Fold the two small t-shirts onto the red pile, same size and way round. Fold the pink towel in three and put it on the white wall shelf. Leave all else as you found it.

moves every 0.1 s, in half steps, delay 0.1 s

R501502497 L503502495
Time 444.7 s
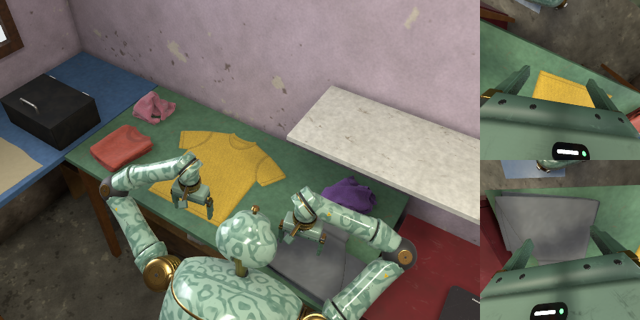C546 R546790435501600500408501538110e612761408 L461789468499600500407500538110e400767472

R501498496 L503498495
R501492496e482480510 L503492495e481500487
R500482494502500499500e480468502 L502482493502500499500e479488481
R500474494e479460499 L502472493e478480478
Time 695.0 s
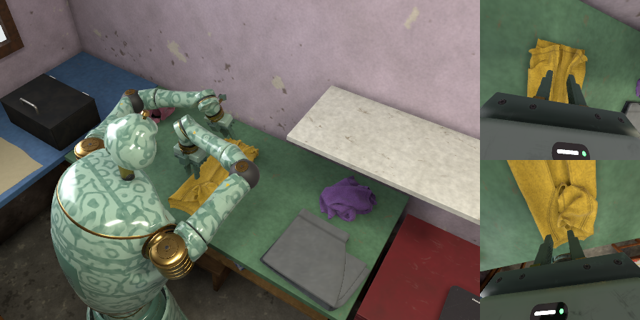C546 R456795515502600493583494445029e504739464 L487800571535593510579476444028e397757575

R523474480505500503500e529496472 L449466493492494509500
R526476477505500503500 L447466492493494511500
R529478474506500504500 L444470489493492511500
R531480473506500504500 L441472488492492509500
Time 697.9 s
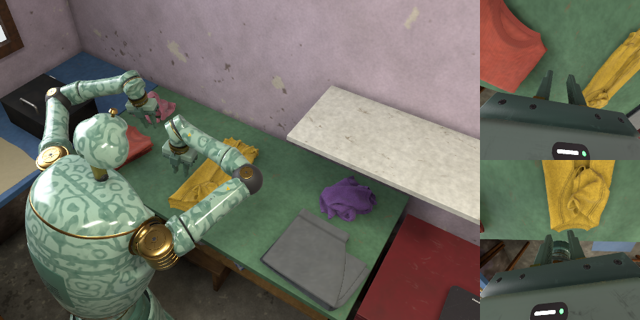C546 R446786508493600503592507462029e505738460 L411785568516599504596485477028e332748565

hold
R508500493 L513500483500502500500
R518500484500502500500 L526500464498506501500
R530502476501506502500 L541500445499510503500
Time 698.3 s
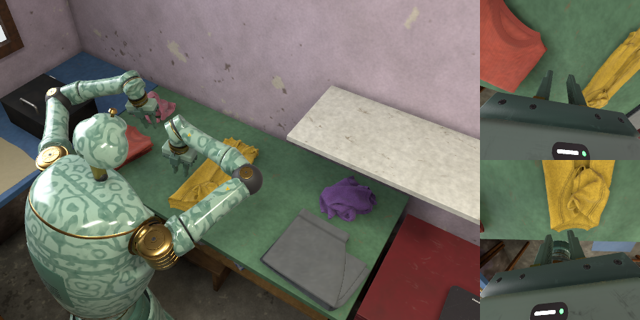C546 R447786508493600503592507462029e505739459 L412785567517599504596485477028e333748565

R537504471501506502500 L549504431499510503500
R537506471501506502500 L552508426498512501500
R534508474503506501500 L549508430496512501500
R532510475503506501500 L543510431496512501500
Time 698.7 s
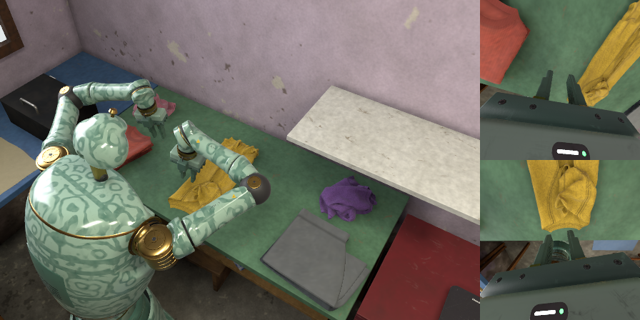C546 R454787502492600504590509458029e511740451 L423786553515599501594486469028e345748567

R530512476501506502500 L537512433498512501500
R527514479501506502500 L534516436498512501500
R523516480501506502500 L529518440496512501500
R521518481501506502500 L523518442496512501500
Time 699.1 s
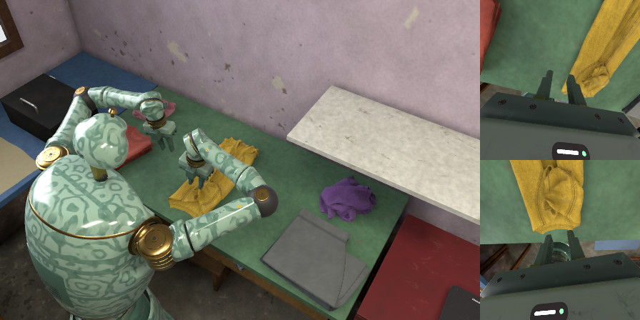C546 R461790497491599506588511454029e516743442 L432789539514599498591486461028e359749567

R520520483501506502500 L519520441496512501500
R516522484501506502500 L514522445498512501500
R512522486501506502500 L508524447498512501500
R509522489501504502500 L503524451496510501500
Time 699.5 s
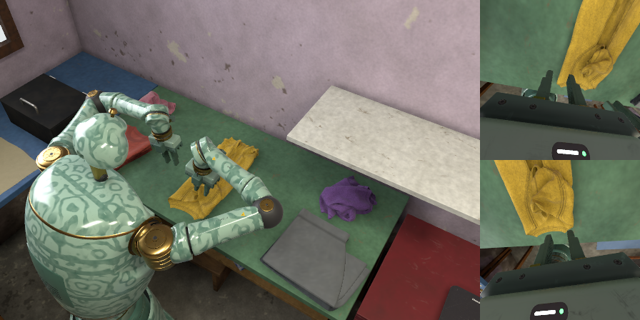C546 R466794494489599507586513450029e519747436 L436794526513599495587486453028e368752565

R507526489500504500500 L498528454498510501500
R507534489 L494538456501506502500
R506540492499500496500 L493548458501502504500
R504542492 L493550465501500504500
